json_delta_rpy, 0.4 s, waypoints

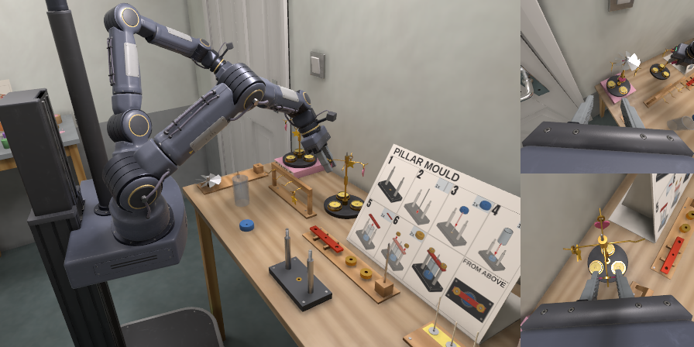R 646 -55 144, 36 -35 -87, -70 -72 0, 29. L 508 396 308, 68 -32 -66, -43 -90 0, 50. Camera 123 -1080 699, 24 86 -45, 95 -30 -6

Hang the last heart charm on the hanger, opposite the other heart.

{"right": {"position": {"x": 13.3, "y": 10.3, "z": 0.1}, "rotation": {"roll": -0.2, "pitch": -0.4, "yaw": -17.6}, "grip": 0.24}, "left": {"position": {"x": 0.0, "y": -0.1, "z": 0.0}, "rotation": {"roll": 0.0, "pitch": -0.1, "yaw": 0.0}}}
